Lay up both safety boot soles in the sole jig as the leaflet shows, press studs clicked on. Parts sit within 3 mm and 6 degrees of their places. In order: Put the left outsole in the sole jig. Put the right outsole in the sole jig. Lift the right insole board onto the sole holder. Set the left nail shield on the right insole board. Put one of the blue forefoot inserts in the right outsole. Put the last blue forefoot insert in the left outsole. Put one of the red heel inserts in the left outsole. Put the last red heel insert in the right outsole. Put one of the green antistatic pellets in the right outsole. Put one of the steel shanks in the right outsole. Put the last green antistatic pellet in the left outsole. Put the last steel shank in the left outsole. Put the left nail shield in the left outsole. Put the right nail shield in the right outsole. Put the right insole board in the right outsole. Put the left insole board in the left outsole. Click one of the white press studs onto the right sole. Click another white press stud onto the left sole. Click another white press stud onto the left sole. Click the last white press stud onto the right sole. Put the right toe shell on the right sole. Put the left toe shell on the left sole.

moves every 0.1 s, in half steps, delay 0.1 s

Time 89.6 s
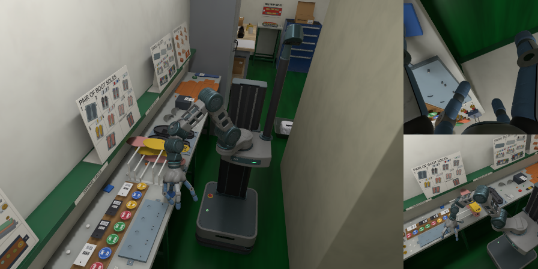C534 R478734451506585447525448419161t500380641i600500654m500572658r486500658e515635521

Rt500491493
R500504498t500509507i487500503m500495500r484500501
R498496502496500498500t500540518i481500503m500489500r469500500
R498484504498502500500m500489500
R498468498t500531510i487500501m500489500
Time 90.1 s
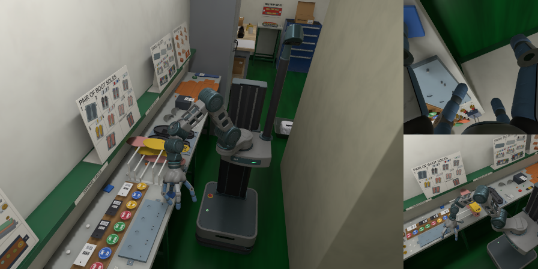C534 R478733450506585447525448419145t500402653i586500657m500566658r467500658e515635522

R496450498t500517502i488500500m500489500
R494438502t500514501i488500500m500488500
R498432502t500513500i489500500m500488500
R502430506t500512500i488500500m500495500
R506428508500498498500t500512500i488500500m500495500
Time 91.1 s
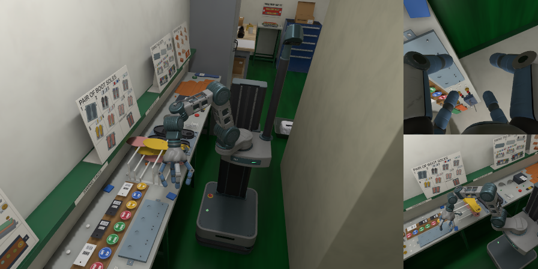C534 R479702452508585448524447418076t500451658i552500658m500546658r455500658e523630529

R489542529520500503500t500501500i499500500
R482574547530500504500t500505499i494500498m500492498r507500498
R479592559538500506500t500501500i499500500m500499500r501500500
R477600565542502508500t500505499i492500498m500493498r507500498
R477602565542502508500t500500501i500500501m500503501r497500501
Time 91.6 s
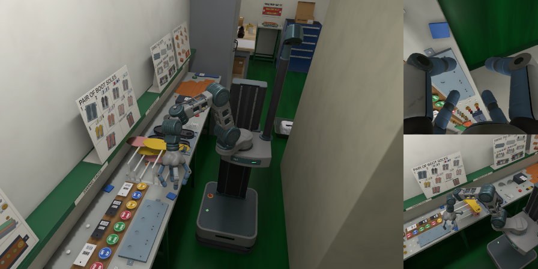C534 R475718463505595469525469408068t500455657i545500657m500542657r458500657e522631525

R479594561540502508500m500503500
R481582553536502506500t500498500r495500501
R486560539526500507500i501500500
R491538524516500505500
R497518512508500504500
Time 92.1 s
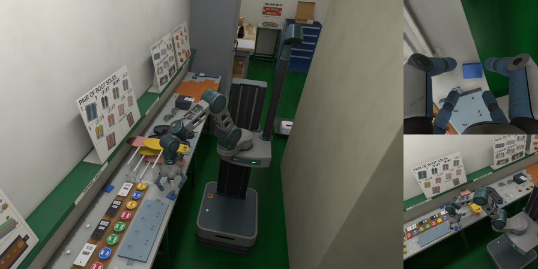C534 R470738476501600497525497403071t500455657i545500658m500544657r455500657e517635517

hold
hold
hold
R501500490502498500500
R505500478502494500500
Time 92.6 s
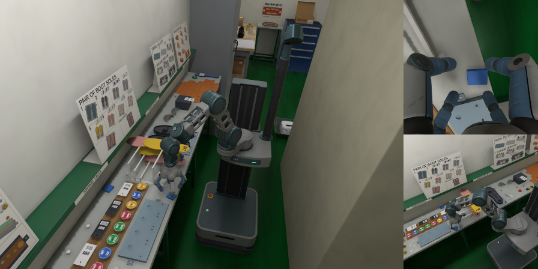C534 R470739477500600500525500403071t500455657i545500657m500545657r455500657e517636516

R507500474500492500500
R507500478500494500500
R503500488500496500500
R502500494
hold
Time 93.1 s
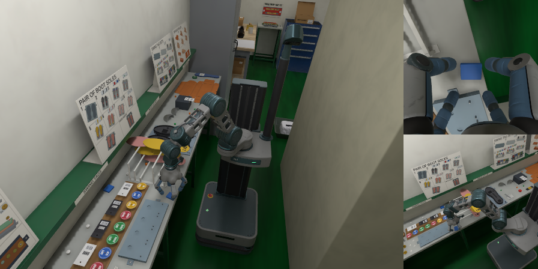C534 R471740472500600500530500405071t500455657i545500657m500545657r455500657e517637513

hold
hold
R500516500
R500530502
R500534502
R500528502
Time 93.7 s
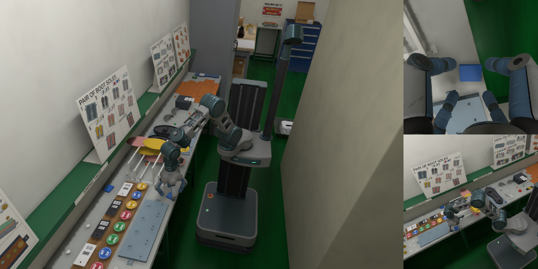C534 R471743472500600500530500405071t500455657i545500657m500545657r455500657e516638512

R500516500
hold
hold
hold
R500502500
R500508500
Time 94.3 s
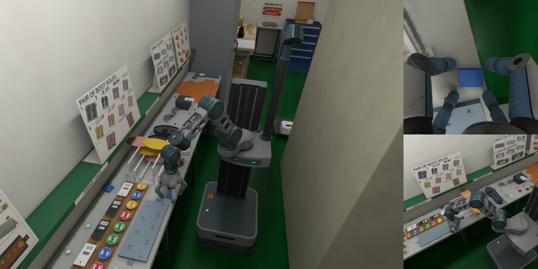C534 R471746472500600500530500405071t500455657i545500657m500545657r455500657e515639511

R500512500
R500512500
R500500500
hold
hold
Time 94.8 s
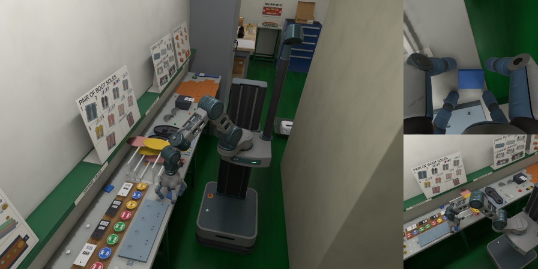C534 R471748472500600500530500405071t500455657i545500657m500544657r455500657e515640511

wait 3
Ri499500500r501500500
Rt500511500i488500500m500489500r512500500
hold
Rt500511500i489500500m500489500r511500500
Rt500502500i496500499m500496499r504500499
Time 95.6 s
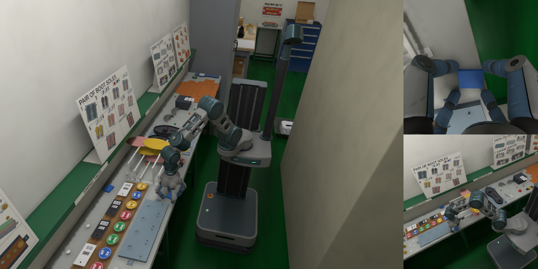C534 R471747472500600500530500405054t500464657i536500658m500537657r464500658e515640511

Rt500502499i495500498m500495498r505500498
hold
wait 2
R500480502500502500500
R500460508
R495444526500506500500
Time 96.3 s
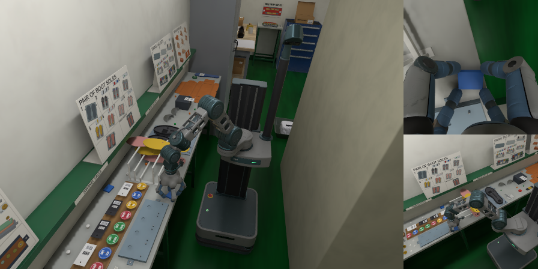C534 R471744473500600500529500404053t500464657i535500657m500536657r464500657e516638512

R492436546500512500500
R487422569500518500500
R484412585500522500500
R483408593500524498500
R483408595500524498500
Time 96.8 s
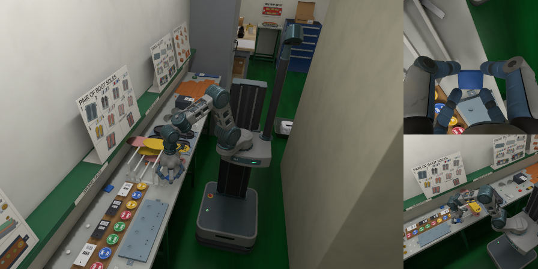C534 R468723491499600499513499401053t500464657i535500657m500536657r464500657e524630527

R483416599502526498500
R481426607502528500500
R478444615502530498500
R476462625500532498500
R477482629500534498500
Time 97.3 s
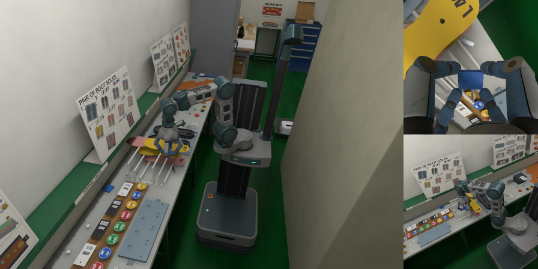C534 R463706519500600499488499401053t500464657i535500657m500536657r464500657e531626541

R477494631502534500500
R477500629502534500500
R477500629502534500500
R477500631502534500500
R477502629500534500500
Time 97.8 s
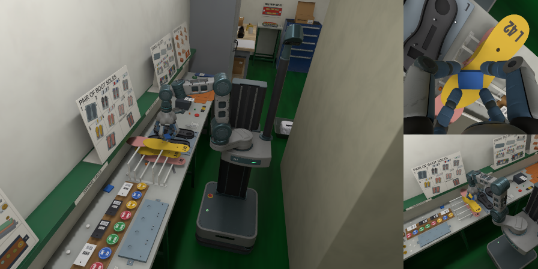C534 R457706553500600500458500409053t500464657i535500657m500536657r464500657e528626551

R477508629500534500500
R477516629502534500500
R478532625502532500500
R478548619502530500500
R480562613500530500500
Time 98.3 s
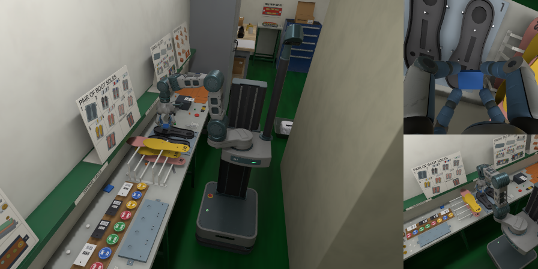C534 R452712586500600500434500425053t500464657i535500657m500536657r464500657e517628564

R479572605500528500500
R481576601502526502500
R483576595502524502500
R486564577502520502500
R489552555502514502500
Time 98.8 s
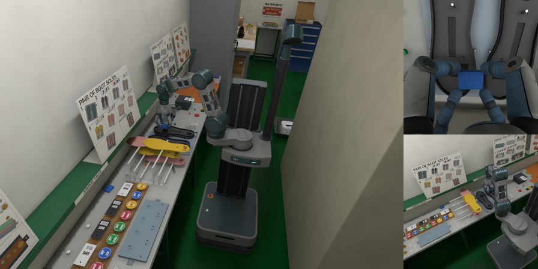C534 R447731611501600499419500442053t500464657i535500657m500536657r464500657e503633580

R493542526502508502500
R498534508
R500520500
hold
hold
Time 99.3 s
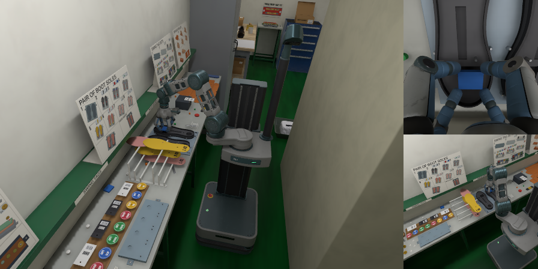C534 R446738615500600500417500445053t500464657i535500657m500536657r464500657e500636583

hold
R500504500
R500510498
R500512498500498500500
R500512498
hold
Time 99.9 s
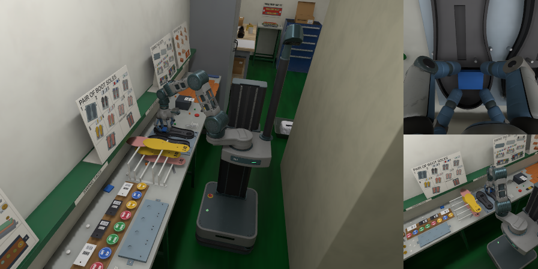C534 R446740615500600500417500444053t500464657i535500657m500536657r464500657e499636583

hold
hold
Ri496499499m500497499r503499499
Rt500501500i499500500m500499500r501500500
Rt500499500i501500500m500501500r499500500
Rt500497500i503500500m500503500r497500500
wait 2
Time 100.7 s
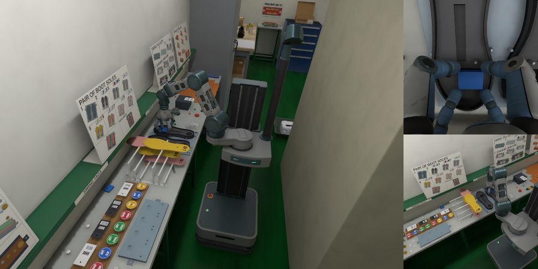C534 R446740615500600500417500444056t500462657i537500658m500537657r462500657e499636583

hold
hold
R502488500m500502500
R504472498
R512460497i501500500
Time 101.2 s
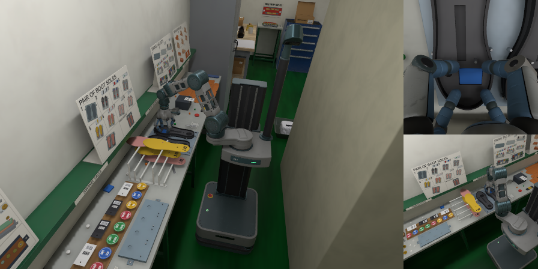C534 R447737614500600500417500444059t500461657i538500657m500539657r461500657e500635583

R522456495t500499500
R524466495i501500500r499500500
R520480495i501500500
R510492497m500500501
hold
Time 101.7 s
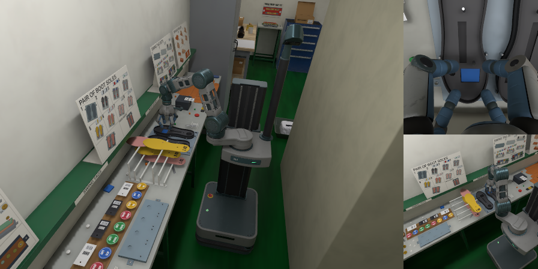C534 R451730613499600500417500444061t500460657i540500658m500540657r460500657e506632579

hold
hold
B504500500
B517500500
R500500498 B532500500
B542500499
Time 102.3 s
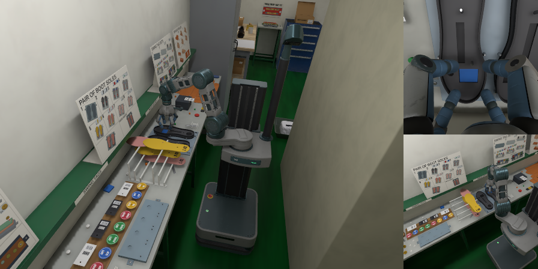C534 R450730609500600500417500444061t500460657i540500658m500540658r460500657e505632573

B543500499
B534500499
B519500499
hold
R502500506498500500500
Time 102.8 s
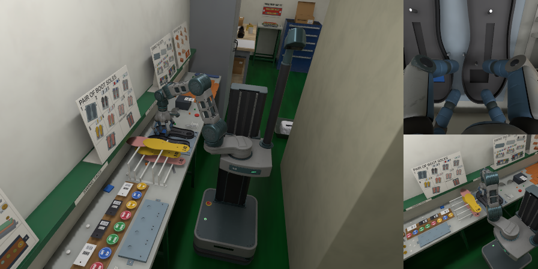C534 R447730592500600500417500444061t500460657i540500658m500540658r460500657e502632558

hold
R500500498
hold
hold
hold
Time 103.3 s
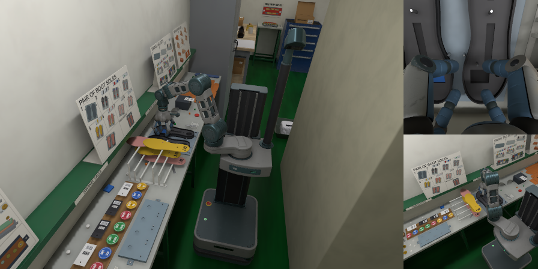C534 R447730593500600500417500444061t500460657i540500658m500540658r460500657e502632559

hold
hold
Rt500497500i493500502m500493502r485500500
hold
Ri492500502m500492502r485500500
Ri492500501m500492501
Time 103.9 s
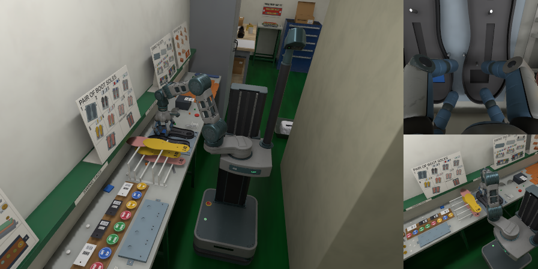C534 R447730592500600500417500444058t500458657i534500659m500534660r448500657e502632559

Ri492500501m500492501
R500500502i492500501m500492501
Ri492500501m500492500
Ri491500499m500490499
Ri489500498m500488498
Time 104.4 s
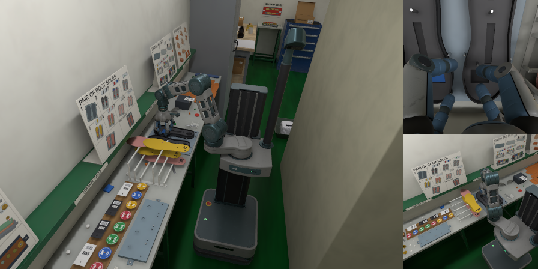C534 R447730593500600500417500444047t500457657i523500661m500523661r443500657e502632559

Ri488500497m500488497
hold
hold
hold
R503482484504512500500
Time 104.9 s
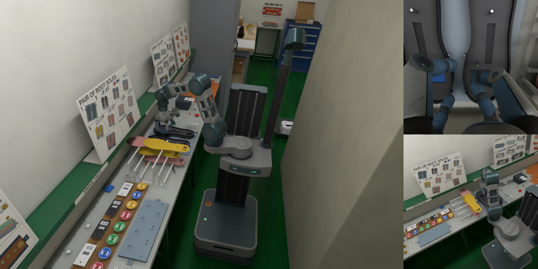C534 R447730593500600500417500444035t500457657i512500659m500511658r443500657e502632559

R506460468508526500500
R509440445514540501500
R509432431516550503500
R504436428514552505500
R499448432512550509500
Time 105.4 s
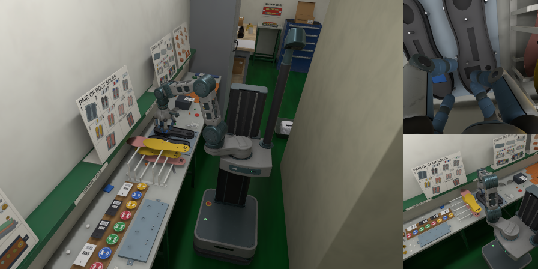C534 R449718581499600509404502472035t500457657i512500659m500511658r443500657e511628543

R493458434511548511500
R488464429509548514500
R484470421507546516500
R480476417507544518500
R475482409505542518500
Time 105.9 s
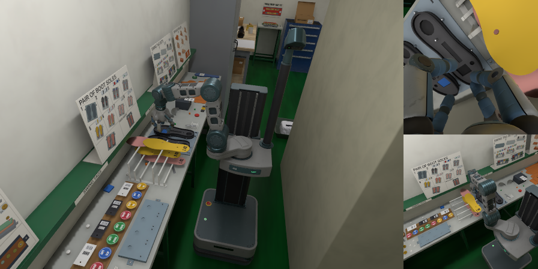C534 R446708563493598519402490515035t500457657i512500659m500511658r443500657e517627530

R473486401503540518500
R471492395501536518500
R471498395499530518500
R473502395499526516500
R473506397501522514500
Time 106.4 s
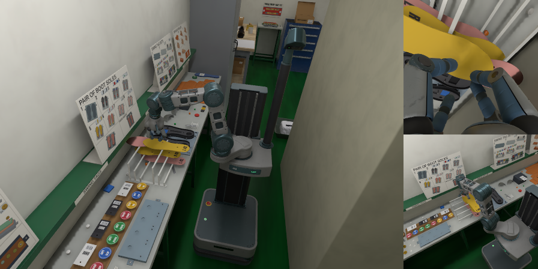C534 R438705537485596524414475545035t500457657i512500659m500511658r443500657e516629519

R473512397501518516500
R469518395501518518500
R467522396501516520500
R461526398501514522500
R455530402501514526500
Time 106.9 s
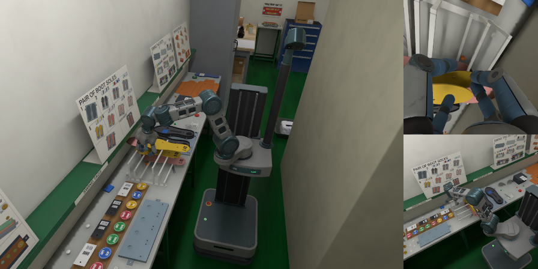C534 R430709510475593529428463558035t500457657i512500659m500511658r443500657e511634504

R449534406502514532500
R442538415502512538500
R436538421502508542500
R428534432500506546500
R425532440499504550500
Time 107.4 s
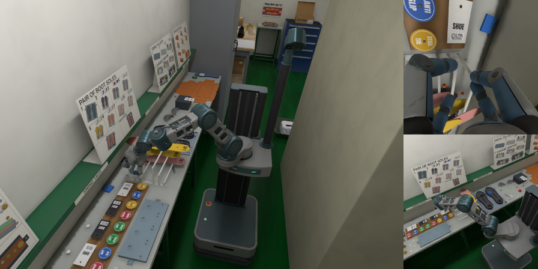C534 R414718488452581534450443565036t500457657i512500659m500511658r443500657e505645488

R429528448499502550500
R436524455498500546500
R442522469500498536500
R447526481501498526500
R450530499501500512500
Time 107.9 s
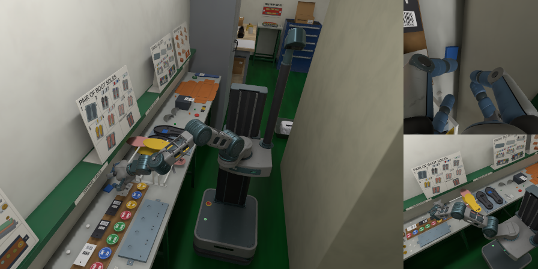C534 R397725476427559535475430566036t500457657i512500659m500511658r443500657e499659479

R457536512498500500500
R465534518498500494500
R475530513496502494500
R486516505
hold
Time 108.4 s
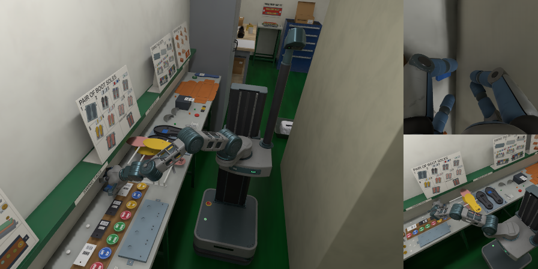C534 R388733478428560535476431568036t500457657i512500659m500511658r443500657e492667480

hold
hold
hold
R496514506494498498500
R491526510488496497500
